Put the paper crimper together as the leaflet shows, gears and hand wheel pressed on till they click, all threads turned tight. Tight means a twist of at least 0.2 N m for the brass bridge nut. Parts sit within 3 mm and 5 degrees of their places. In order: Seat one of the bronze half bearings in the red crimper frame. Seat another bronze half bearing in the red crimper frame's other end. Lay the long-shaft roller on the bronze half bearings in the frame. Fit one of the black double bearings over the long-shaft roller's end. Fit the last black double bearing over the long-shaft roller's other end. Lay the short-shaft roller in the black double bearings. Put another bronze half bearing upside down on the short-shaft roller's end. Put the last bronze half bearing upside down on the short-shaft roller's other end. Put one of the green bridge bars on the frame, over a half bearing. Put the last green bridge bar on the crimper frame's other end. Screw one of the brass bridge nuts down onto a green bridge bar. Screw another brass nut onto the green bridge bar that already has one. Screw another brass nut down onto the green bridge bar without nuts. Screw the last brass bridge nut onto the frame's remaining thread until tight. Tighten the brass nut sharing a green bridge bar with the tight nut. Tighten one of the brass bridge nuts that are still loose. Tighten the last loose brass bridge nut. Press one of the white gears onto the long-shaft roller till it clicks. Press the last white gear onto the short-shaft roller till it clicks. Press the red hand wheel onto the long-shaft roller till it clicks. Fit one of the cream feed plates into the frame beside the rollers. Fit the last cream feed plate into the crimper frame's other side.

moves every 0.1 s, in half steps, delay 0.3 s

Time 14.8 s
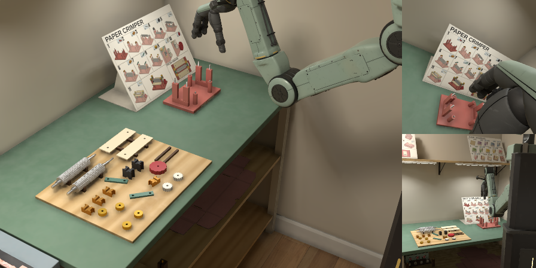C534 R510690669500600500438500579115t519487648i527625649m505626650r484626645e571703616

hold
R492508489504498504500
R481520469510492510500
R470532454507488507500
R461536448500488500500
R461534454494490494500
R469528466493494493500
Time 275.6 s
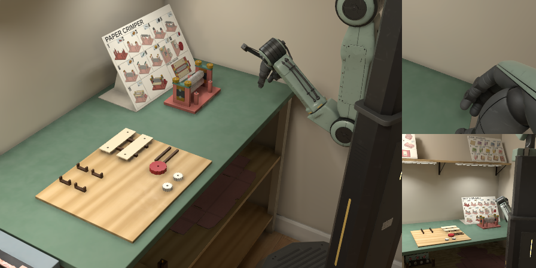C534 R559741696479594527553488584030t519532649i531580650m509581650r487548579e622740621

B503499528
R501500501 B502498521
B502498513
R501500501500502500500 B501498505
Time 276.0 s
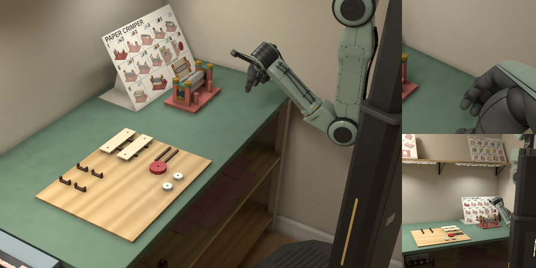C534 R549741689476594524543488590030t519532649i531580650m509581650r487548579e620740622

R501500501
hold
hold
hold
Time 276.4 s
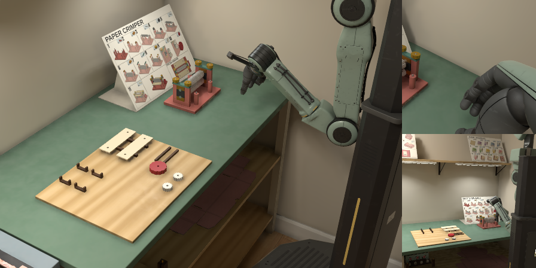C534 R545741686475594523539488591030t519532649i531580650m509581650r487548579e619740622

hold
hold
R484490524497490497500t501501500i500499500 B500500500
R465482550494480494500m500499500
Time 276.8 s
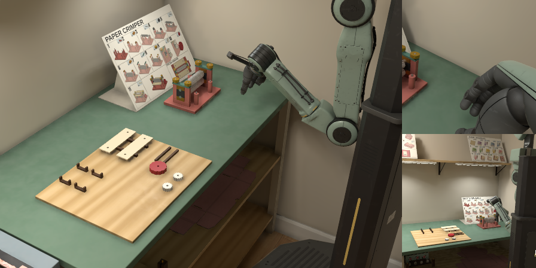C534 R545741686475594523539488591030t519532649i531580650m509581650r487548579e619740622

R448476573493472490500
R436474589493466487500
R429476599493462487500
R426478605495458486500
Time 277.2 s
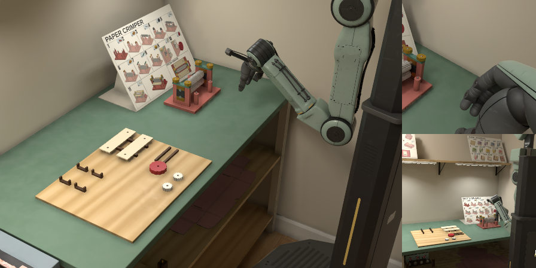C534 R541739693476596518530490595029t519532649i531579650m509580649r487548579e608741626

R426484605496458487500
R425492606497458486500
R423498605499458484500
R425502603500460486500
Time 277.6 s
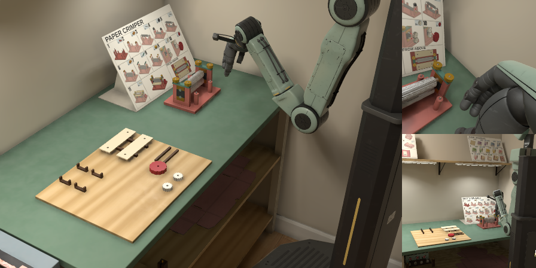C534 R525734714484599506499494600028t520532649i531579650m509580649r487548579e587736643

R432514591500464489500
R443526577502470490500
R462534550503480494500
R480534525504490499500
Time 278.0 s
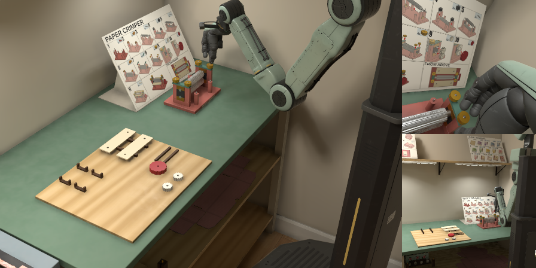C534 R509735737496600499468499595028t520532649i531579650m509580649r487548579e574727662

R491522508503496500500
hold
hold
R500506497501500501500
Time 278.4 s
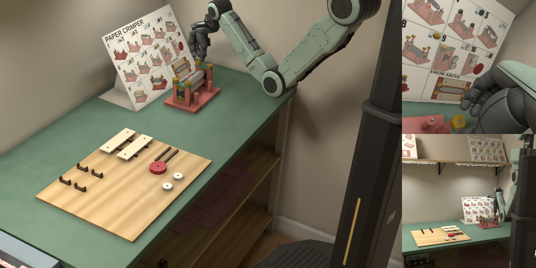C534 R502742746501600499456501590028t520532649i531579650m509580649r487548579e572724666

R500512497
R501514499
R500516500
R500514500
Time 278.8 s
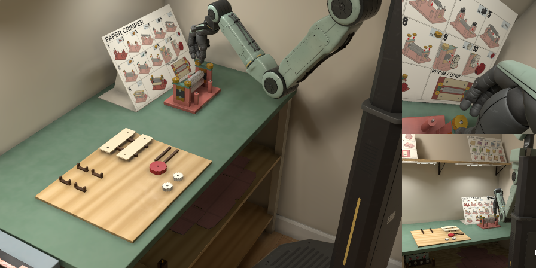C534 R502743746500600500456500590028t520532649i531579650m509580649r487548579e572725665

R500508500
R500504500
Rt500501500i500497500m500499500
Rt500505500i500494500m500496500
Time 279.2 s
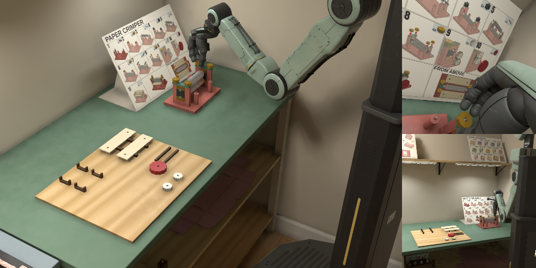C534 R502746746500600500456500590028t520532649i531579650m509580649r487548579e573725664

Ri500494500
Rt500505500i500494500m500496500
Rt500499500i500498500m500495500
R500502500t500499500
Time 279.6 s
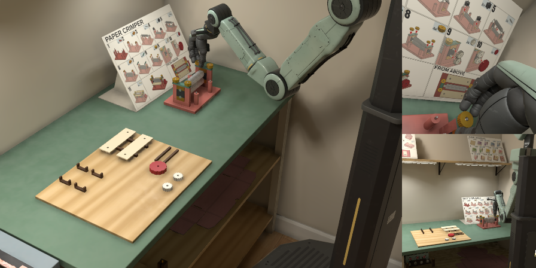C534 R502746746500600500456500590025t520534649i531577650m509579650r487548579e573725664

Rm500499500
Rt501516496i498491497m499495498r500500499
Rt503531489i497484494m499489494r500500496
Rt505540482i496478491m499483491
R500500500501502501500t505538484r500500496
R500500500501520501500t505535486i497480493m499485493r500500497
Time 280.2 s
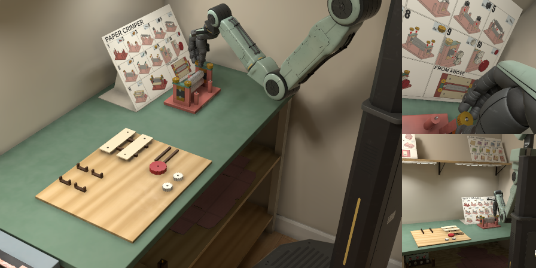C534 R502746746500600500456500590016t519538648i531572650m508573649r487548578e573725664

R500500497500538500500t504528490i497483494m499488495r500500497
R499500496500546500500t505527490i497484494r500501497
R499500496500546500500t506528490r500501497
R499500496500546500500t507531487i496482493m499485493r500501497
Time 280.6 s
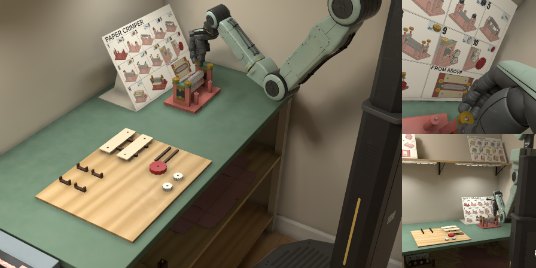C534 R502746746499600500465500594014t518539648i532572650m508573649r487548574e573725663

R499500496499546499500t508535485i495480492m499483492r500501497
R499500496499548499500t509536484i495479491m499482491
R497500497499548499500i495478491r500501498
R497500497499546499500r500502499
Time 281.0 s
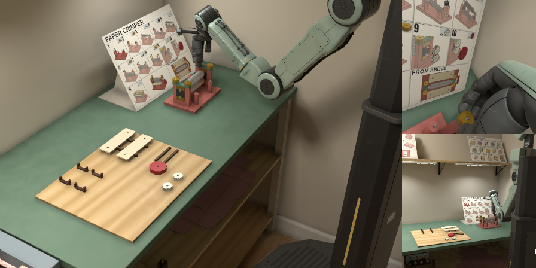C534 R502746745499600501500499600014t517540648i532572650m508574649r487550570e568723662

R497500497500546500500
R497500497500546500500
R496500499499548499500
R496500499497548500500
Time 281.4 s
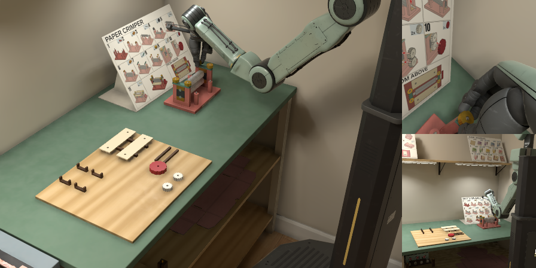C534 R502746745499600501535500594014t517540648i531572650m509574649r487551568e560718664

R496500499497544500500t511536484
R497500497499526499500
Rt510528490i497483494m498485494
R499500499499490501500t503510497i499494498m499495498
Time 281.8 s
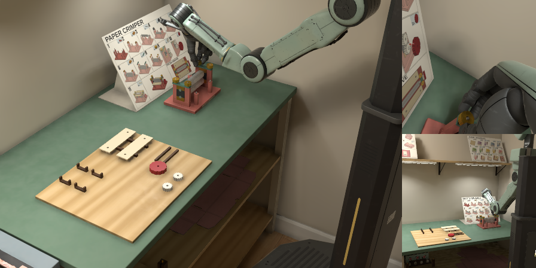C534 R502746746499600501566500575014t515540648i531572650m509574649r487552568e553711668

R501500499499478501500t500499500i499500500m501500500
R501500499500472500500i499501500m501501500
R501500501500470500500t499499500i499501500
R501500501500472500500m500501500
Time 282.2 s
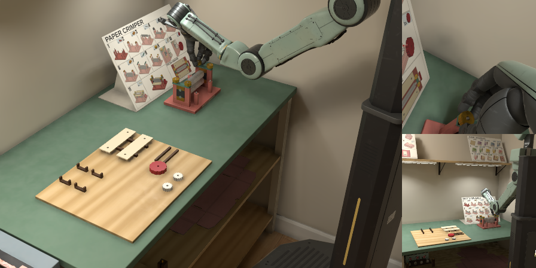C534 R502746745500600501565500576016t516539648i532573651m508575650r487552568e552710669

R501500501500476500500t499498499i500502499m500502499
R501500501500476500500t501494499i500508499m500507499r500498503
R503498500500472500500t503494500m500506500r500499506
R501498499500456500500i499504500m500503501r500499506
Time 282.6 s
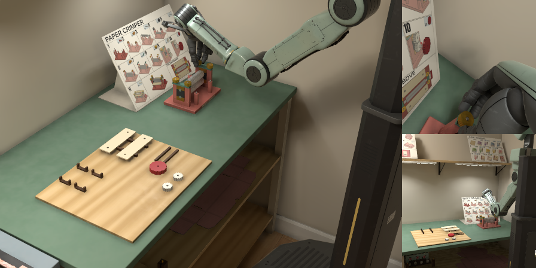C534 R502746746500600501548500588020t515537648i531575651m509577650r487552568e556715666

R500496500499436501500t503499501m500499501r500499507
R501498501500426500500r500498505
R503500500501424501500i500499500r500498505
R501502499500428503500
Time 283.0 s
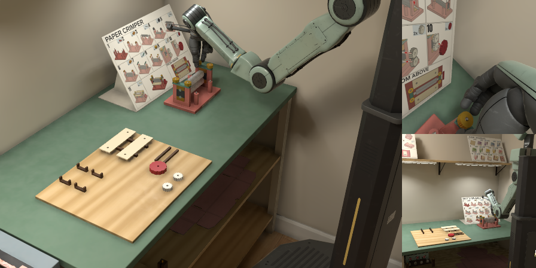C534 R502746746500600500522500598032t518531648i531581650m509582650r487551574e561718664

R500502500499436501500
R499502501501460501500
R500504500501486501500m499499500
R501502499499498501500t500504500i500496500m499495500
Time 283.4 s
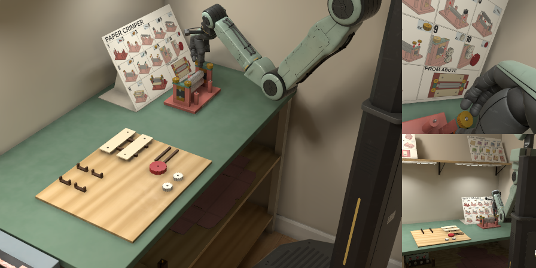C534 R502746746500600500467500594030t519531648i531580650m509581650r487548579e571725663

R500500500m500495500
Ri500495500m500495500
Rt500499500i500495500m500495500
Ri500495500m500495500
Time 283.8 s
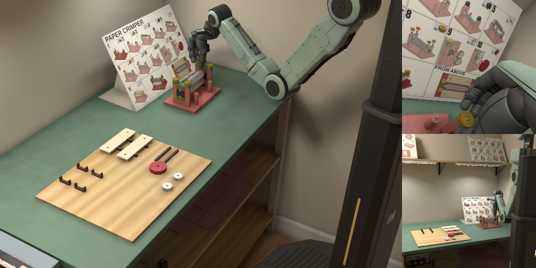C534 R502746746500600500456500590026t519533648i531578650m508578650r487548579e574726664

Ri500495500m500500499
Rt500507499i499497499m500496498
Rt502520495i498492497m499491496r500500497
Rt503533488i497486494m499484493r500500496
Rt504535486i497482493m499482492
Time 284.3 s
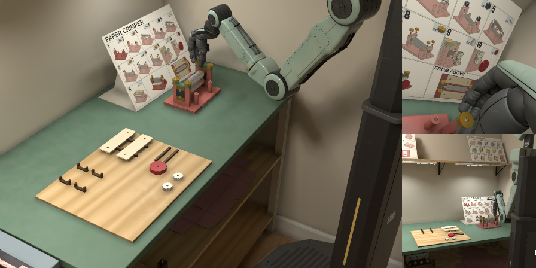C534 R502746746499600500456500590022t520533648i531573650m508574650r487548579e573725664

Rt503527490i498486494m500486493r500500497
Rt503529489i498484494m499485493r500500497
R501500499500516500500t504532487i497483493m499483492r500500497
R500500497500536500500t503528489i497486494m499485493r500501497
R500498497500544500500t503525491i497486495m500488495r500501497
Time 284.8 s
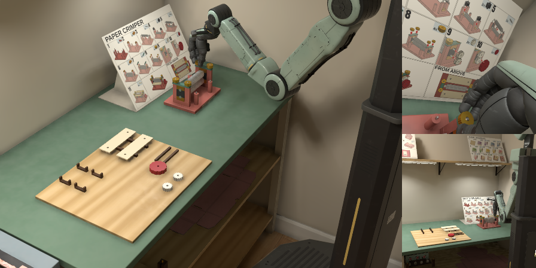C534 R502746746499600500456500590015t519538648i531572649m508572649r487548575e573725664

R499498496500546500500t505528489i497484494m500486493r500501497
R501500496500548500500t507532487i497483493m500483492r500501497
R501500496499548499500t508533486i497483493m499480490
R501498496499548499500r500501498
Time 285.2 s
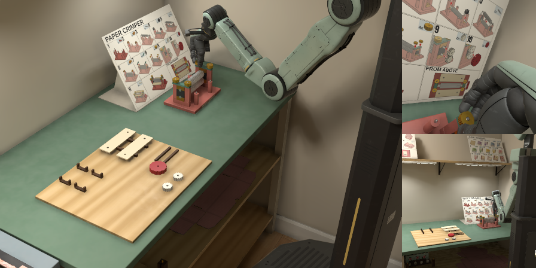C534 R502746745499600500480500598015t517539647i531572649m507573650r487549571e569724663

R501498496499548499500m499479490r500502499
R500498497499548499500
R500498497499548499500t511533486i495481493m501476489
R500498497500548500500
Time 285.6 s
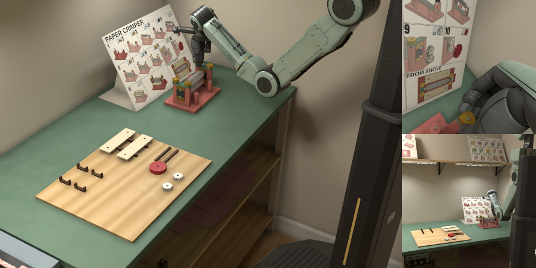C534 R501746745499600500512500599013t516540647i532570649m506574650r487550568e564721663

R497498497500548500500
R494500497499548499500t514534486i495480492
R494500497499546499500
R493498496499530501500t518534486i495479491
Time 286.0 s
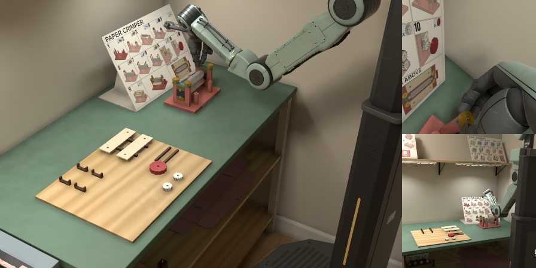C534 R502746746499600501550500587013t513540647i532571650m511574650r487552568e555714667

Rt516530489i496482493m495480491
R492498497497492500500t507513497i498492498m497492497
R494498497497480500500t501500500i500501500m501500500
R496500499499474501500t500499500m501500500
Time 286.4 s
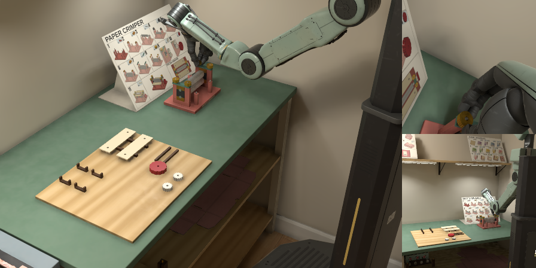C534 R502746746500600501571499571013t511541646i532571650m512573650r487552568e551708670

R497500500500470500500m501500499
R499500501500470500500t500499499i499499499m500500499
R499500501500474503500t500498499i499501499m501501499
R499500501500474503500t502494500i499506499m500506499r500499502
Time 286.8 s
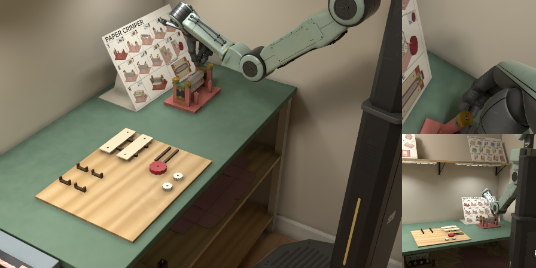C534 R502746745500600500560500580017t511539647i533574650m512575651r487552568e554712667

R497498500500474500500t506492502i499507500m498506500r500498506
R500498500500458500500t507494502i499505500m496505499r500499506
R501496499500438500500t505498501m497501500r500499507
R503498500500428500500t503501501m498499500r500499506
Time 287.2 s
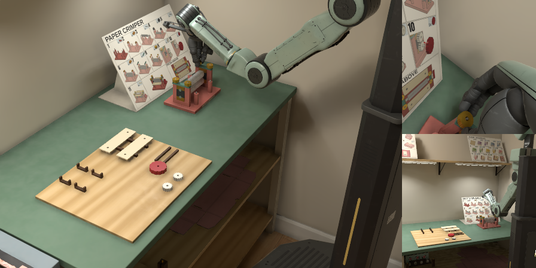C534 R502746746499600500544500590021t511536646i532576649m513578650r487552568e557716666

R503498500501424501500r500498505
R503502500501426501500i500499500
R501504501500434500500
R501502501499454501500r500500501
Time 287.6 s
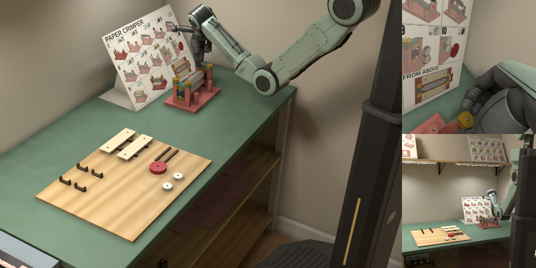C534 R502746746500600500496500600031t519531648i531581650m509581650r487549577e568723663

R500502500500480503500i500501500
R500502500t500504500i500498500m500496500
Rt500505500i500497500m500495500
Rt500502500
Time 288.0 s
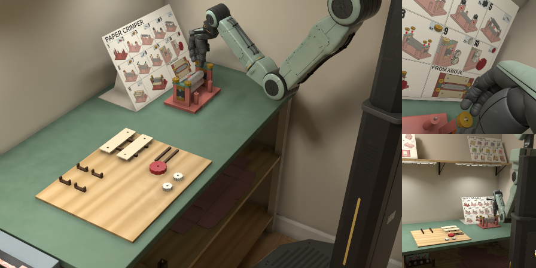C534 R502746746500600500456500590029t519532649i531580649m509581650r487548580e573725664

Rt500499499i500496500m500495500
Rm500495500
Rt500499500i500496500m500495500
Ri500496500m500500499
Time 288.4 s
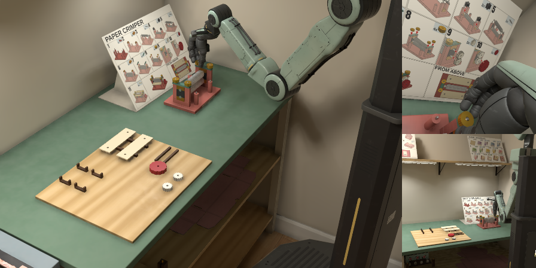C534 R502746746499600500456499590023t520534649i531577650m509576650r487549580e574726664

Rt500499500i500496500m499501499
Rt500505499i500499500m499496499r500500499
Rt501517495i499493497m499490497r500500497
Rt503530490i498487495m499484494r500500496
Rt504536485i497482493m499481491
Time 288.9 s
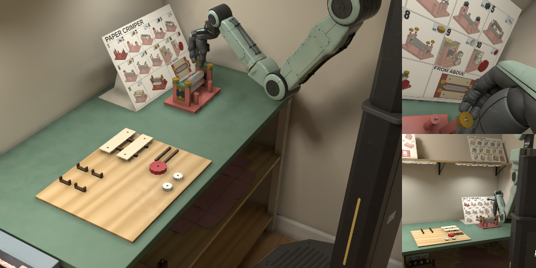C534 R502746746499600500456499590022t520533649i531573650m508574649r487549580e574725664

Rr500500497
Rt504535485i497482493m499481490r500500497
Rr500500497
Rr500500497
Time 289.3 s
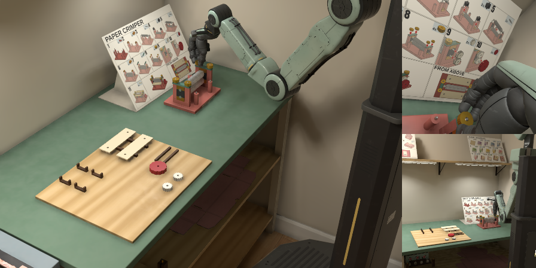C534 R502746746499600500456499590014t520538647i531572649m508571649r487549576e574726664

Rm500481491r500501497
R500500500
R500500500499500499500r500501497
R499500499499512499500
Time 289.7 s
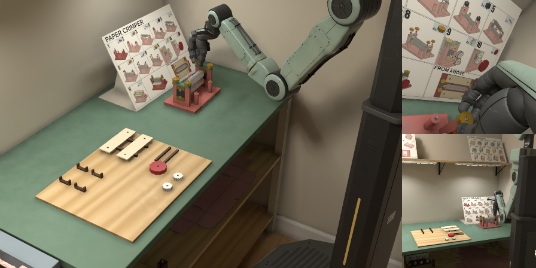C534 R502746746499600500456499590014t520538647i532572649m507571649r487549572e574726664

R499502496500530500500
R499502496500542500500r500501498
R499500493500548500500
R499502493499548499500m497479490r500502499
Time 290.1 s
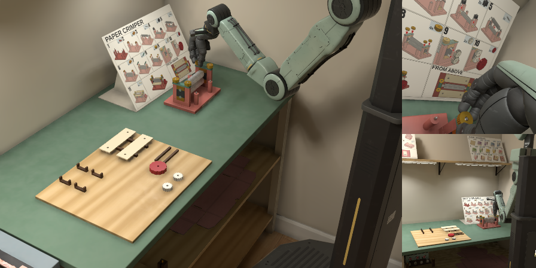C534 R502746746500600500466500594014t519538647i532571649m509572650r487550569e572725663

R497500494499546499500
R497500494500548500500t511533487m499478489
R499500496500548500500
R499500499499548499500
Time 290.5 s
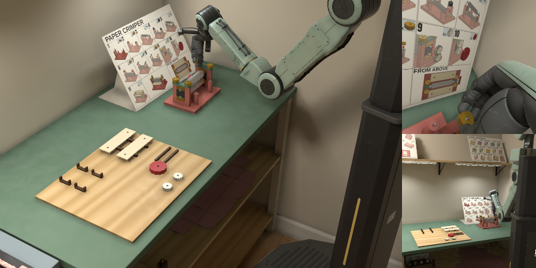C534 R502746745500600500500500600011t513541646i533571649m505571650r487552567e566723663

R492500497499548499500t514531487i494480492
R487498496500548500500
R487498496500546500500t516532486m496482490
R486498497499546501500t511531487i495482493m496484492
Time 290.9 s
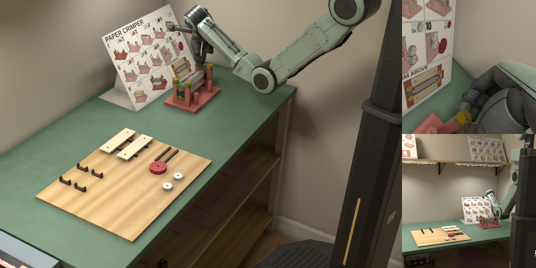C534 R503747745500600500536500593010t513541646i533573650m510569649r487552567e559718665

R486498500499546501500
R487498501500534500500i495478491m501493497
R490498504500516500500t513525490m501497499
R491498506499498501500t507512496i497489496m500498499
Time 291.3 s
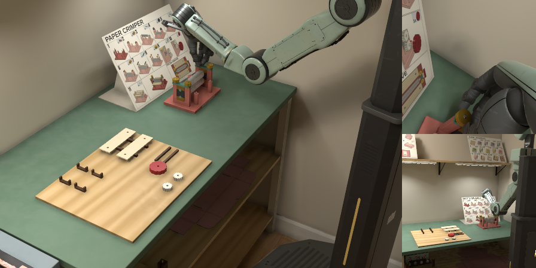C534 R502747745500600500566500575002t510546645i532576650m506559645r487552567e552710668

R491498506499482501500t500499500i499500500m500499499
R493498507500472500500i499501500m500500499
R496498507500470500500t501499500i499501500
R496498507501470501500t501499500m500501500
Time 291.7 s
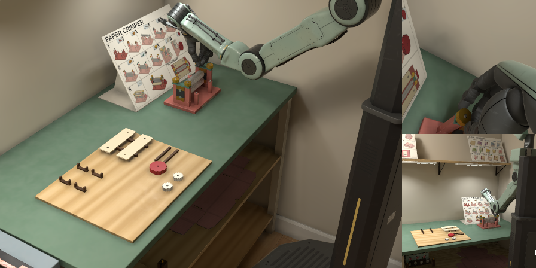C534 R502747745500600500569500573003t509546645i533576650m506560645r487552567e551709669

R494498508501474501500t501498500i500501500m499503501
R494498508500482500500t502494501i500504500m499509502r500499501
Rt505491502i499506499m500520504r500498506
Rt507492503i499504500m501525506r500497508
